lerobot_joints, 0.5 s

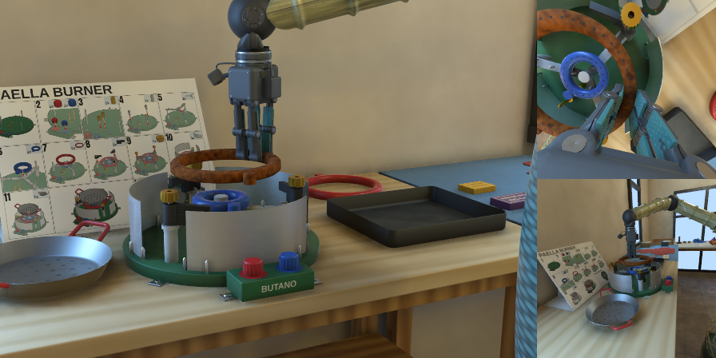R joints 122 17 61 87 122 76 38, 790 28 148, 0 -1 -100, 34 -94 1, 21. Torso joints 535. Base. Camera -290 748 406, 80 -55 -24, -57 -82 0
{"j1.pos": 122.4, "j2.pos": 17.5, "j3.pos": 60.6, "j4.pos": 86.9, "j5.pos": 122.2, "j6.pos": 76.2, "j7.pos": 37.5, "grip.pos": 18, "t1.pos": 535.0, "forward.pos": 0.0, "left.pos": 0.0, "turn_left.pos": 0.0}

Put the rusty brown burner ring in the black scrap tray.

{"j1.pos": 127.7, "j2.pos": 29.2, "j3.pos": 56.6, "j4.pos": 96.9, "j5.pos": 121.4, "j6.pos": 75.5, "j7.pos": 44.4, "grip.pos": 0, "t1.pos": 535.1, "forward.pos": -0.1, "left.pos": 0.0, "turn_left.pos": 0.0}
